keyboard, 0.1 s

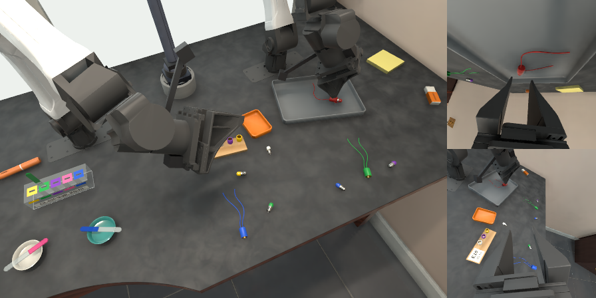R -8 374 331, 81 52 27, 55 -52 -65, 41. L 264 531 553, 60 78 -17, 34 -5 94, 35. Camera 574, -5 82 57, 100 6 0

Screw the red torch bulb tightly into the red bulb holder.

R> x1 L> a3 r19 z5
